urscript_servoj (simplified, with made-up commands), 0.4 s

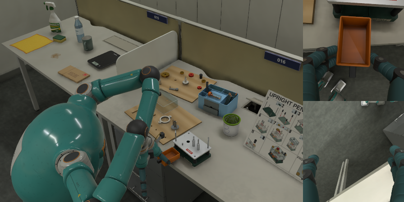R joints 134 100 -65 132 125 -103 -23, 343 -265 225, 0 0 -100, 0 100 0, 126, tips 0 -75 146, 12 74 147, -12 74 147. L joints 141 29 -98 115 -95 89 58, 431 -6 51, 41 27 -87, 55 -84 0, 54, tips 0 36 145, 12 -35 147, -12 -35 147. Torso joints 318. Base. Camera 389 -1113 1196, 1 81 -59, 100 -6 -7
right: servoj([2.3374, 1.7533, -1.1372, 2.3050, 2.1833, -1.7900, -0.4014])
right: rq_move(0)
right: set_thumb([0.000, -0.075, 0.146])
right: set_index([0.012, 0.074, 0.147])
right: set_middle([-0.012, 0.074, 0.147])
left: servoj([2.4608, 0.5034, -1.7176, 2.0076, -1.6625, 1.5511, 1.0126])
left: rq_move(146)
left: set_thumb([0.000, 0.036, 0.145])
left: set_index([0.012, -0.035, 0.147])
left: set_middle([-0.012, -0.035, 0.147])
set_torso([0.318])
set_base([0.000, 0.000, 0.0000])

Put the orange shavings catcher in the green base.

left: servoj([2.4500, 0.5415, -1.7467, 1.9940, -1.6989, 1.5469, 0.9632])
left: rq_move(176)
left: set_thumb([0.000, 0.024, 0.144])
left: set_index([0.012, -0.026, 0.146])
left: set_middle([-0.012, -0.026, 0.146])
set_base([0.000, 0.000, 0.0001])
